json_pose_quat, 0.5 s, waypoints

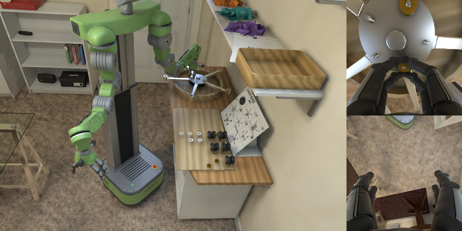R 325 -510 976, 0 0 -100, 86 52 0, 126, tips 18 -74 147, 18 74 147, -18 74 147, -18 -74 147. L 19 672 873, 1 0 -100, 49 -87 0, 0, tips 19 3 145, 18 -3 145, -18 -3 145, -18 3 145. Base. Camera 1054 -813 1978, -48 59 -65, 74 67 7
{"right": {"position": [0.325, -0.510, 0.976], "rotation": [0.000, -0.491, -0.871, 0.001], "gripper": 0.126, "thumb": [0.018, -0.074, 0.147], "index": [0.018, 0.074, 0.147], "middle": [-0.018, 0.074, 0.147], "ring": [-0.018, -0.074, 0.147]}, "left": {"position": [0.019, 0.672, 0.873], "rotation": [0.001, 0.968, 0.252, 0.003], "gripper": 0.000, "thumb": [0.019, 0.003, 0.145], "index": [0.018, -0.003, 0.145], "middle": [-0.018, -0.003, 0.145], "ring": [-0.018, 0.003, 0.145]}, "base": [0.000, 0.000, 0.000]}

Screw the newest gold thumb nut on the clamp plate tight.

{"right": {"rotation": [0.001, -0.491, -0.871, 0.000]}, "left": {"position": [0.018, 0.672, 0.874], "rotation": [0.000, 0.964, -0.266, 0.004], "thumb": [0.018, -0.012, 0.137], "index": [0.018, 0.020, 0.132], "middle": [-0.018, 0.020, 0.132], "ring": [-0.018, -0.019, 0.132]}}
